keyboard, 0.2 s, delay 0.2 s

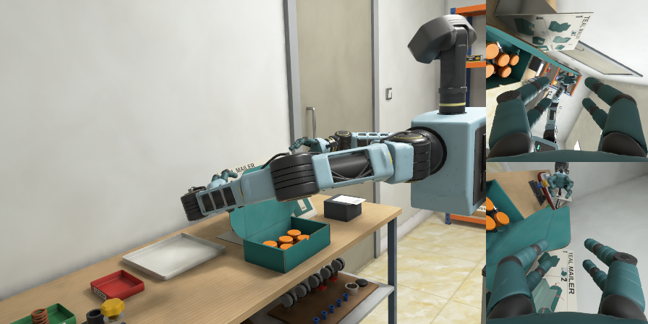R 178 303 1499, -86 11 -49, -23 -95 20, 50, tips 19 -33 131, 19 33 131, -19 33 131, -19 -33 131. L -52 331 1217, 41 8 91, -36 -90 24, 50, tips 19 33 131, 19 -33 131, -19 -33 131, -19 33 131. Base. Camera 607, -2 20 98, 100 7 0

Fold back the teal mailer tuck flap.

R> d5 f7 w6 k2
